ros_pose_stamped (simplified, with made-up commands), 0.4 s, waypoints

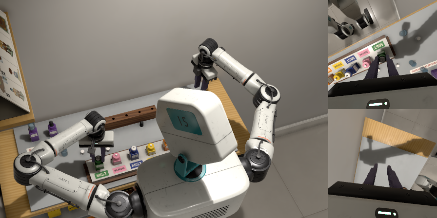R 569 -289 159, 0 0 -100, -99 -16 0, 36. L 400 220 102, 0 0 -100, 29 96 0, 27. Base. Camera -544 404 1728, 54 -26 -80, -35 -94 7
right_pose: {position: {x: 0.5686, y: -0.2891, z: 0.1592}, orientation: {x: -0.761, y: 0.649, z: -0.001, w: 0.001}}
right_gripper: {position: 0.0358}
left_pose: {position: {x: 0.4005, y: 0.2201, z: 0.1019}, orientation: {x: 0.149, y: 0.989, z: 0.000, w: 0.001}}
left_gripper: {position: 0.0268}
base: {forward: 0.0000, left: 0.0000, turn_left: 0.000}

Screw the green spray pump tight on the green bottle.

right_pose: {position: {x: 0.5683, y: -0.2883, z: 0.1585}, orientation: {x: -0.756, y: 0.655, z: 0.000, w: -0.001}}
left_pose: {position: {x: 0.4004, y: 0.2203, z: 0.1003}, orientation: {x: 0.426, y: 0.905, z: 0.000, w: 0.001}}
left_gripper: {position: 0.0418}
base: {forward: 0.0001, left: -0.0001, turn_left: 0.000}
